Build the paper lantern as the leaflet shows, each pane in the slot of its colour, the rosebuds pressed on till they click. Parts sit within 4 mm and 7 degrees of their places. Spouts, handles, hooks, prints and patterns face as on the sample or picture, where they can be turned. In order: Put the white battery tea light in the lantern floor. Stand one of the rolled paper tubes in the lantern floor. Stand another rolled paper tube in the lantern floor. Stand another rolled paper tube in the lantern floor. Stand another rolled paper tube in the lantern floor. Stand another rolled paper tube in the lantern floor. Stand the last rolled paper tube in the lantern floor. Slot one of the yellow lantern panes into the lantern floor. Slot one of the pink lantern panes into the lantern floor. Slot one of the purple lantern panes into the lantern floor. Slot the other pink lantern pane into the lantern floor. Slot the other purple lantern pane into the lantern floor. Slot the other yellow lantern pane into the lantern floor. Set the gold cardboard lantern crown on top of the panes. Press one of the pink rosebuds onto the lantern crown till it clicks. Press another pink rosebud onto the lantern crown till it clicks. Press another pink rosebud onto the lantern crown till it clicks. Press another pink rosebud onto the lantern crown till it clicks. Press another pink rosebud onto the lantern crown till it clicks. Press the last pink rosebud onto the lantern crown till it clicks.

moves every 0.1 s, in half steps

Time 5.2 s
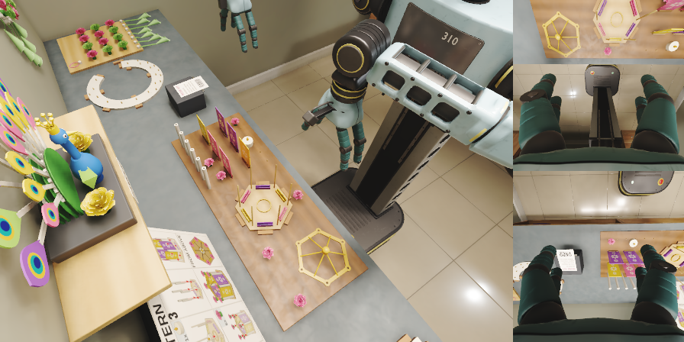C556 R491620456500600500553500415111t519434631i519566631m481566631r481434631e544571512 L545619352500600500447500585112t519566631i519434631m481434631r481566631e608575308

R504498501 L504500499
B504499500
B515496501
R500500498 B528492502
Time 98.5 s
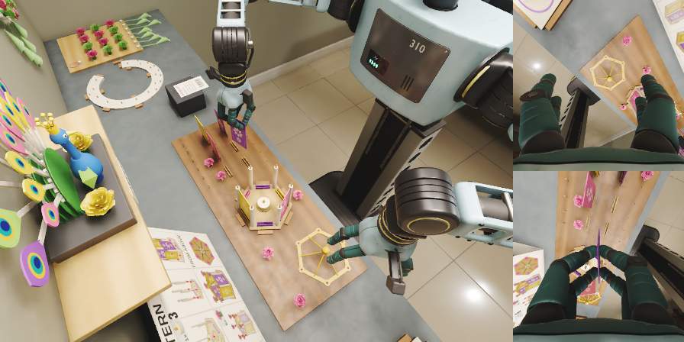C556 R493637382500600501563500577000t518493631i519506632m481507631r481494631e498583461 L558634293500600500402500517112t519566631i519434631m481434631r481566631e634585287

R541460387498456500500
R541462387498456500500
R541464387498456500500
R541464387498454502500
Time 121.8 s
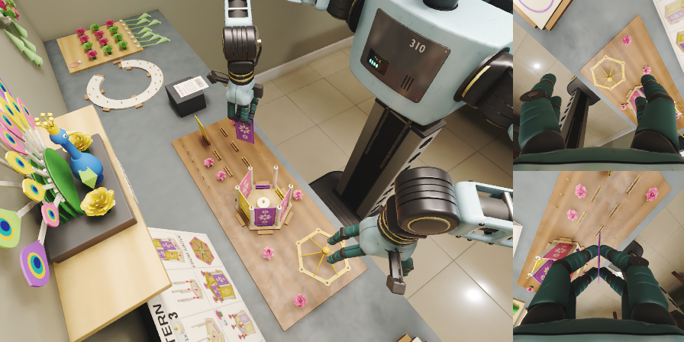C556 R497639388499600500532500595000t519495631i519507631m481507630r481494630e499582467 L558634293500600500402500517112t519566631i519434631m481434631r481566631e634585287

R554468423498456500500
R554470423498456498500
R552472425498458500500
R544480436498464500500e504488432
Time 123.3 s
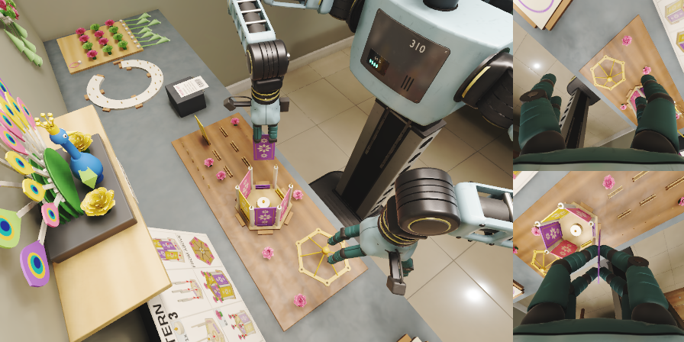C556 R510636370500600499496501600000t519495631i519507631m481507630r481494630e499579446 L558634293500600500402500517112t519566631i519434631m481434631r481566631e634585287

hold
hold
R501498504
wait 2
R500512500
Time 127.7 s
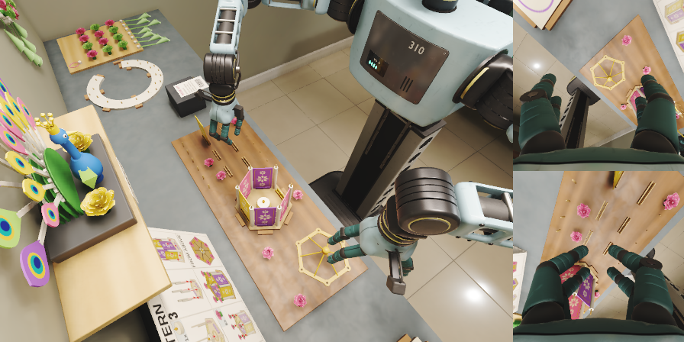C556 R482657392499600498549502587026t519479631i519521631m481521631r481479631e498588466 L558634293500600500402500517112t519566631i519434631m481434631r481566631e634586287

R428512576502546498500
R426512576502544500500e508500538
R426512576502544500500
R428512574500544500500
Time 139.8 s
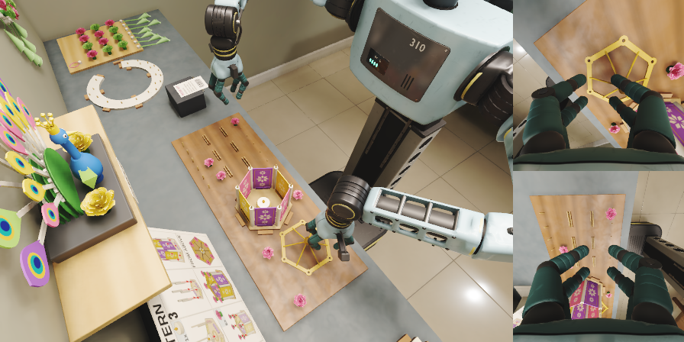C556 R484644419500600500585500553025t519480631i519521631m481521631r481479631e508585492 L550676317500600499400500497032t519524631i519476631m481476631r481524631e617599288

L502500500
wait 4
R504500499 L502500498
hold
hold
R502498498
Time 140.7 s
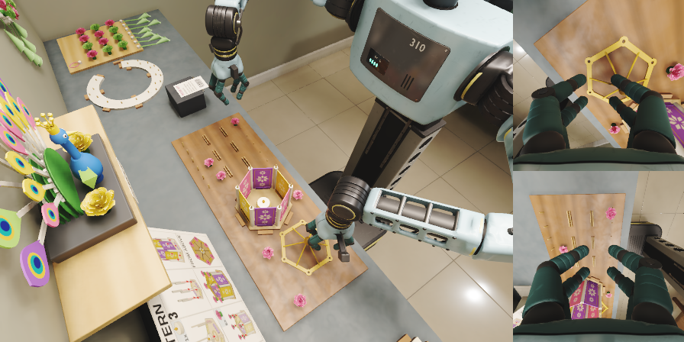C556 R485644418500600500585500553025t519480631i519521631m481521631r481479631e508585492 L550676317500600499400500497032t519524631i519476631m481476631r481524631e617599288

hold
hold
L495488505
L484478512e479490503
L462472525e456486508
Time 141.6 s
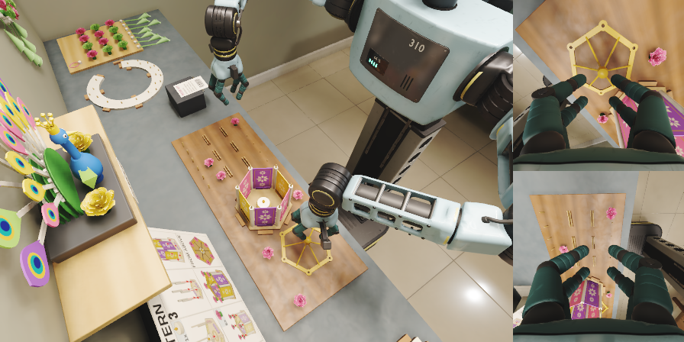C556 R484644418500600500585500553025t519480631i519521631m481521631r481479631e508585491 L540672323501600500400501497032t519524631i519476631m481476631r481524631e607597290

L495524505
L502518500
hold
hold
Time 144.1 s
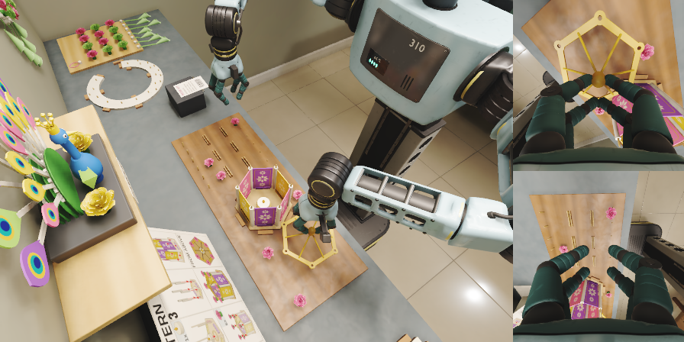C556 R485644418500600500585500553025t519480631i519521631m481521631r481479631e508585491 L539663323500600500400500497013t519514630i519485631m481494628r481507628e607595290

L499396504
L493398509500496500500
L483402518500490500500
L469416534500482500500e455462519
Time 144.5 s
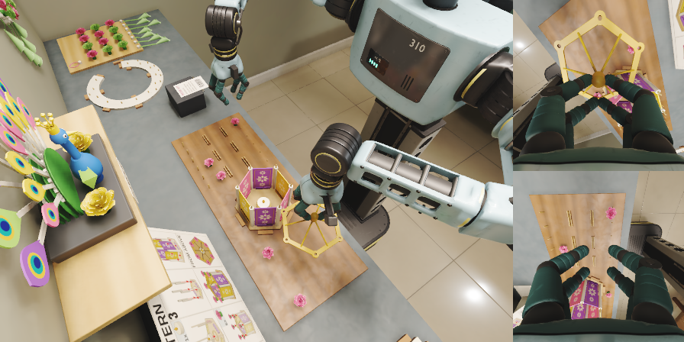C556 R485644418500600500585500553025t519480631i519521631m481521631r481479631e508585491 L537645325499600500400499494013t519514630i519485631m481494628r481507628e607589290

L452432547500474498500e437466529
L438458561500466500500e423476539
L431482568500462500500e416486548
L429504570500462500500
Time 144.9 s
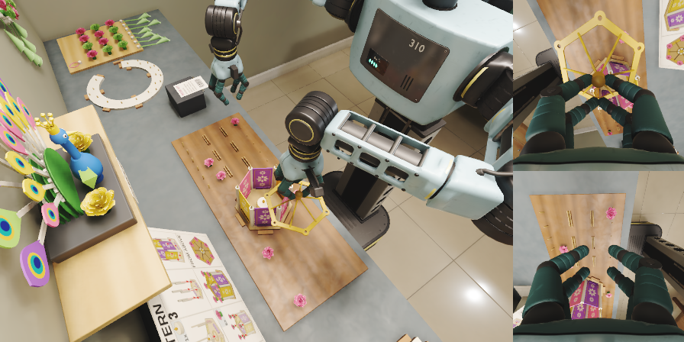C556 R485644418500600500585500553025t519480631i519521631m481521631r481479631e508585491 L526638335500600500403500474013t519514630i519485631m481494628r481507628e594584296

L431512570500462500500
L431518568500462502500
L435518565500464502500
L449516553500470502500
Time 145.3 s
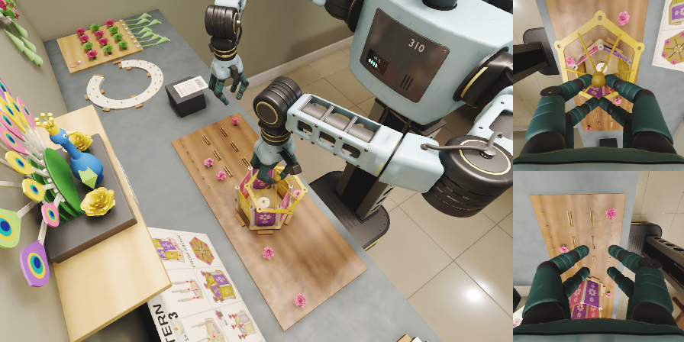C556 R484644418500600500585500553025t519480631i519521631m481521631r481479631e508585491 L513641347501600500412501453012t519514630i519485631m481494628r481507628e581584307

L466512537500478502500
L483506520
hold
hold
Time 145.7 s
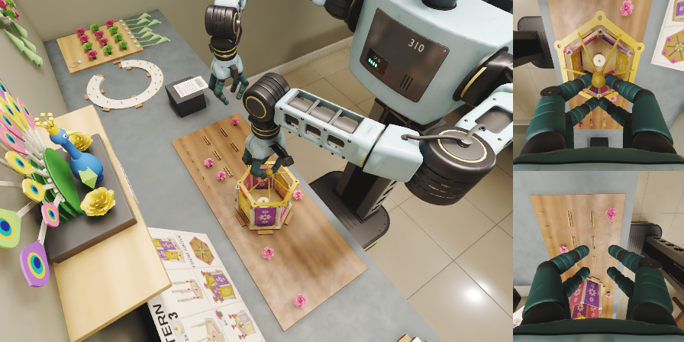C556 R484644418500600500585500553025t519480631i519521631m481521631r481479631e508585491 L510642351501600500415500447012t519514630i519485631m481494628r481507628e576585312

hold
hold
L497506506
L492514511502498500500
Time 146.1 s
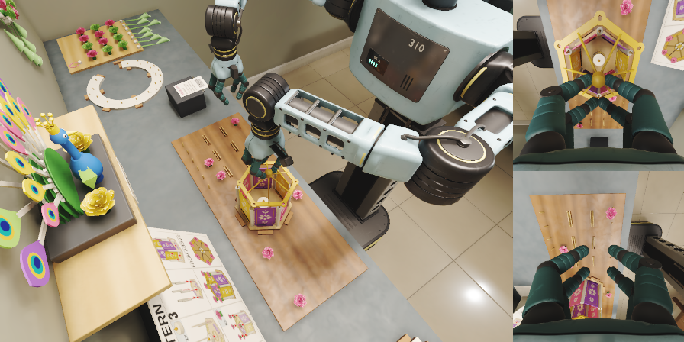C556 R485644418500600500585500553025t519480631i519521631m481521631r481479631e508585491 L509643351500600500415500447012t519514630i519485631m481494628r481507628e576585312

L490522513
L490526511502498500500
L495524507502498500500
L499520504
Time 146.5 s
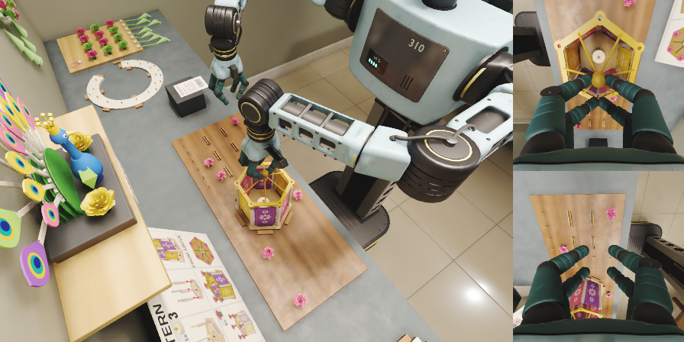C556 R484644418500600500585500553025t519480631i519521631m481521631r481479631e508585491 L507647353501600501416501446012t519514630i519485631m481494628r481507628e574588314

L502516500
L504514499
L502516500
L502516500
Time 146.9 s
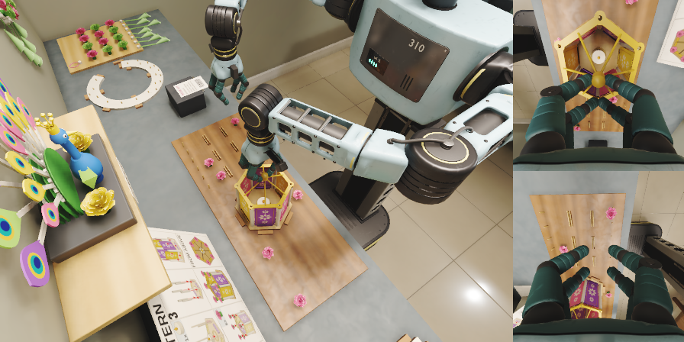C556 R485644418500600500585500553025t519480631i519521631m481521631r481479631e508585491 L507650353501600501416501446012t519514630i519485631m481494628r481507628e574589314

hold
hold
L504500499
hold
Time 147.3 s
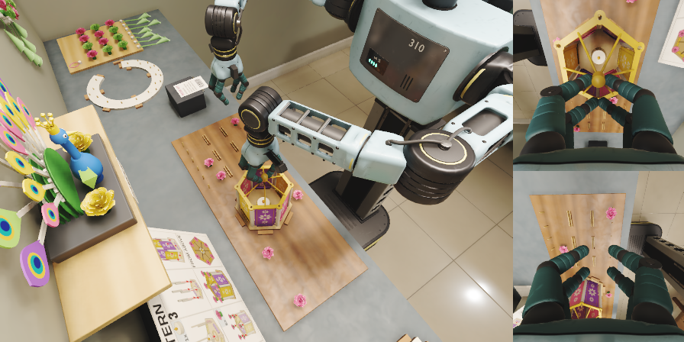C556 R485644418500600500585500553025t519480631i519521631m481521631r481479631e508585491 L507651353500600501416501446012t519514630i519485631m481494628r481507628e574590314

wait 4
L504498499
hold
hold
Lt500493498
hold
Lt500494498i500510496m500503499r500497499
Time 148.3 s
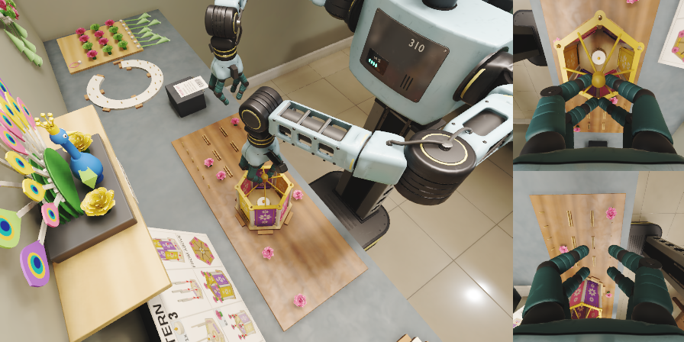C556 R485644418500600500585500553025t519480631i519521631m481521631r481479631e508585491 L507651353500600501416501446013t519515631i519485631m481494628r481507628e574590314

L502498498t500498499i500503499m500501500r500499500
L502496498t500501500i500499500m500499500r500501500
L502494498t500503500i500497500m500497500r500503500
L504492499t500505500i500495500m500495500r500505500
L504488501t500509500i500492500m500488502r500512502
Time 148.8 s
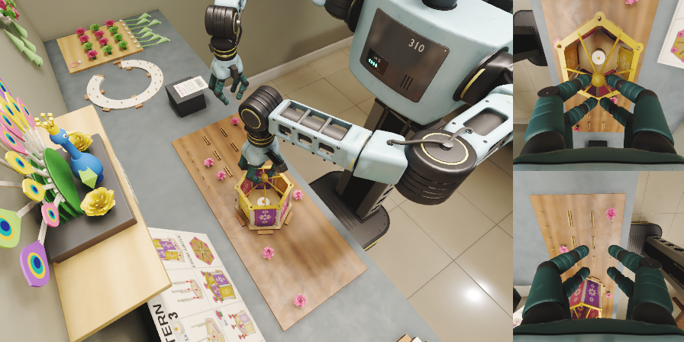C556 R485644418500600500585500553025t519480631i519521631m481521631r481479631e508585491 L507651353500600501416501446021t519519631i519481631m481490628r481511628e574589314

L504486501t500506500m500487502r500512502
Li500496500m500489502r500511502
L502494500
Lm500496501r500504501
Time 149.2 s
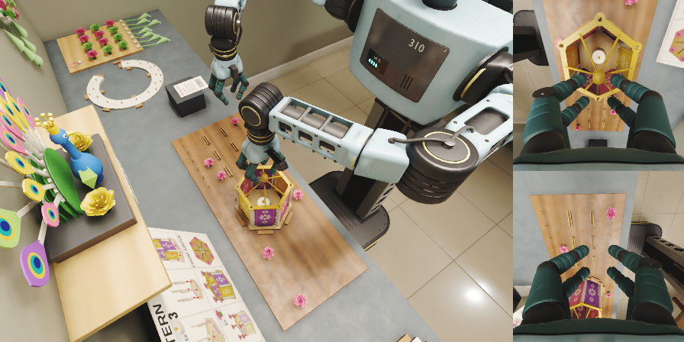C556 R485644418500600500585500553025t519480631i519521631m481521631r481479631e508585491 L507649353500600501416501446031t519524631i519476631m481478630r481522630e574589314

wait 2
Lt500502501i500498501m500497501r500503501
Lt500512503i500488503m500487503r500513503
Lt500526503i500473503m500472503r500528503
Lt500534500i500465500m500466501r500534501
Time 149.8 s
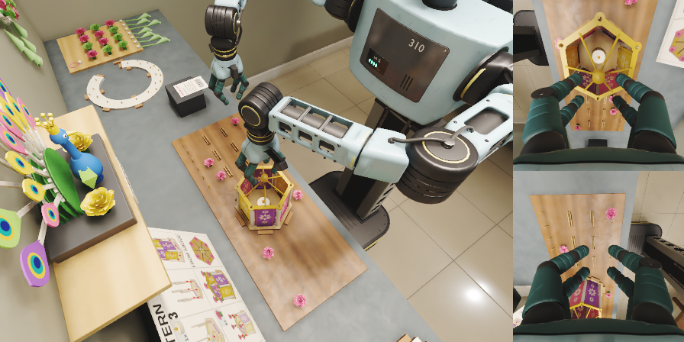C556 R485644418500600500585500553025t519480631i519521631m481521631r481479631e508585491 L507649353500600501416501446045t519531633i519470633m481470633r481530633e574589314

Lt500530497i500469497m500469497r500531497
hold
hold
Li500496499m500496499r500504499
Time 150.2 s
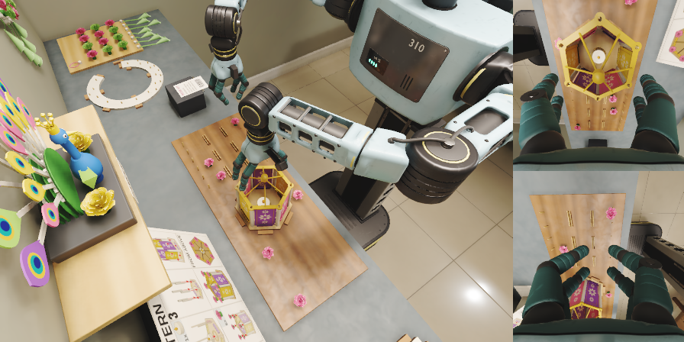C556 R485644418500600500585500553025t519480631i519521631m481521631r481479631e508585491 L507649353500600501416501446112t519565631i519437632m481437632r481563632e574589314

hold
L505496495t500488500i500512500m500512500r500488500
L508490489i500512500
L512490474500498500500t500489500i500511500m500511500r500489500
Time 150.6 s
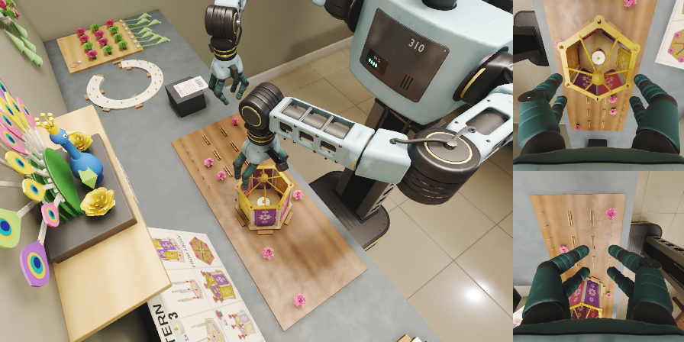C556 R484644418500600500585500553025t519480631i519521631m481521631r481479631e508585491 L508648352500600501416501446094t519555631i519445632m481445631r481555631e574588314

L521496453t500489499i500510499m500510499r500489499
L529510430500496500500t500489498i500510499m500511498r500489498
L536522412500494500500t500489492i500511495m500511494r500489493
L537534404500494500500t500484484i500512487m500514486r500486485
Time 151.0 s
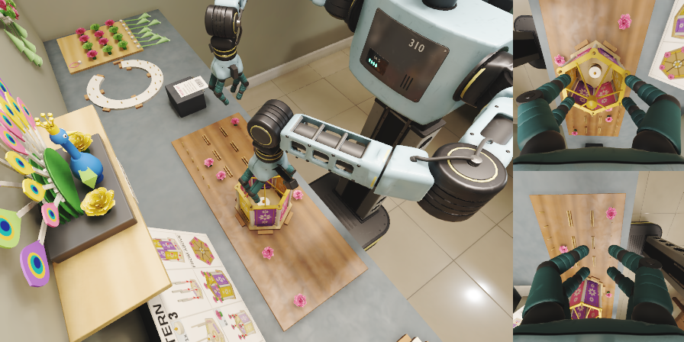C556 R485644418500600500585500553025t519480631i519521631m481521631r481479631e508585491 L511650342500600501417501444072t519543629i519455630m481456629r481544629e580589307

L537540400498494500500t500485483i500517482m500516483r500484483
L539542401498494500500t500488488i500514485m500513486r500487486
L539542403498494500500t500496495i500510490m500506493r500494494
L539542403498494500500t500498498i500504496m500504496r500496496
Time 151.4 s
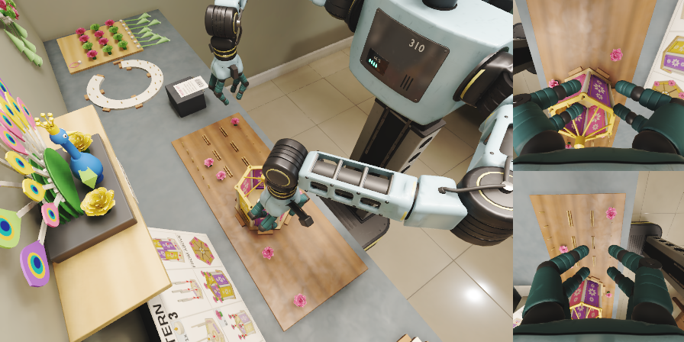C556 R485644418500600500585500553025t519480631i519521631m481521631r481479631e508585492 L519658323500600501420501440038t519527612i519473612m481471613r481528613e590592299

L539542403498494500500i500501500m500501500r500499500
L537542402500494500500t500497499i500503499m500505498r500495498
L537544402500494500500t500499499i500501499m500501499r500499499
L537544402500494500500t500498499i500504498m500504498r500496498
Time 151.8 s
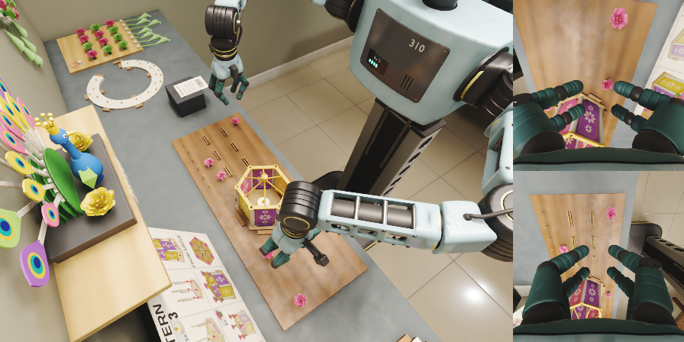C556 R485644418500600500585500553025t519480631i519521631m481521631r481479631e508585492 L524665308500600501422501438034t519525611i519475612m481474612r481525611e598595294

L537544404498494500500t500500499i500500499m500500499r500500499
L536546406498494500500t500501500i500499499m500499499r500501499
L536548410498494502500i500498500r500502500
L533552416498494502500
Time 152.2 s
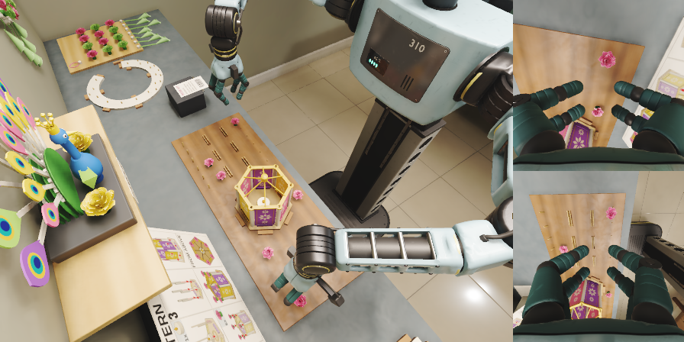C556 R485644418500600500585500553025t519480631i519521631m481521631r481479631e508585491 L531674289500600501424501435035t519526610i519474611m481474611r481526610e605598291

L530556424
L523556441498496500500
L516552462
L509542481
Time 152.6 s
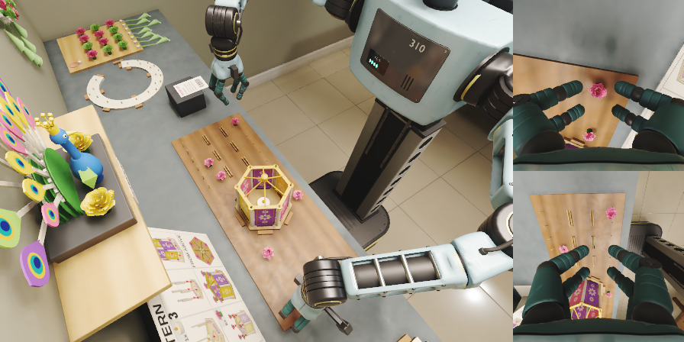C556 R485644418500600500585500553025t519480631i519521631m481521631r481479631e508585491 L535684279501600500426501433035t519526610i519474611m481474610r481526610e606603291

L505532495
L502522500
hold
hold
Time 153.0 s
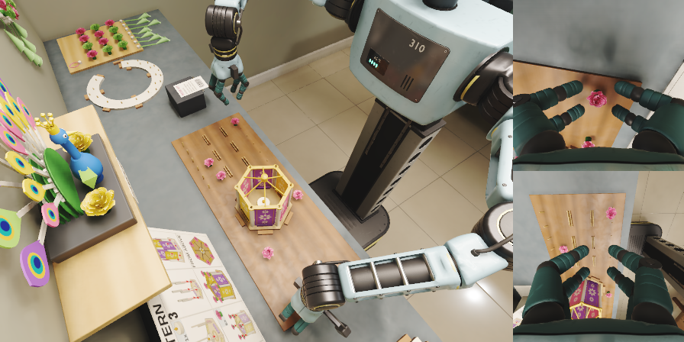C556 R485644418500600500585500553025t519480631i519521631m481521631r481479631e508585491 L535688279501600500426500433035t519526610i519474611m481474610r481526611e605605292

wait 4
L502498502
hold
hold
hold
L504508503e491498503
L506520503
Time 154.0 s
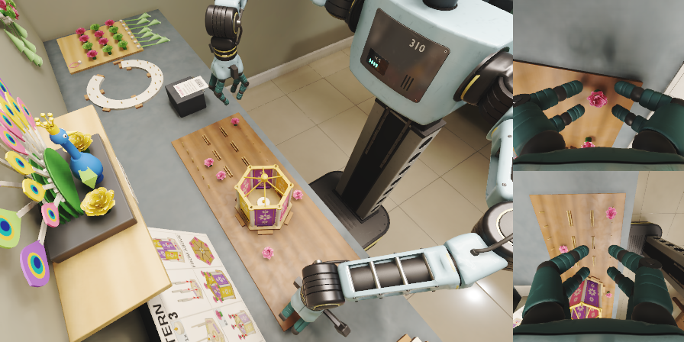C556 R485644418500600500585500553025t519480631i519521631m481521631r481479631e508584491 L535688279500600500426500433035t519526610i519474611m481474610r481526611e605605292

L504534503
L504540501
L502536500
L504526501
